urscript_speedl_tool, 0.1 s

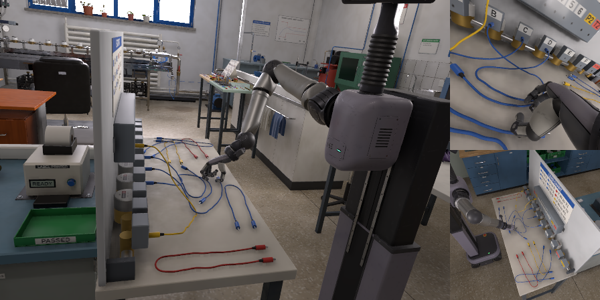R 2 493 1061, -8 93 -36, -98 0 22, 13, tips 14 22 90, 14 57 91, 6 37 62, -8 33 56. Base. Camera 1352, 3 32 95, 99 -10 0

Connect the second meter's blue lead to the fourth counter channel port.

speedl(in_tool([0.027, -0.003, -0.054, 0.00, 0.00, 0.00]), a=5)
rq_move(213)
set_thumb([0.000, 0.000, 0.000])
set_index([0.000, 0.000, 0.000])
set_middle([0.000, 0.000, 0.000])
set_ring([0.000, 0.000, 0.000])
set_base([0.000, 0.000, 0.00])
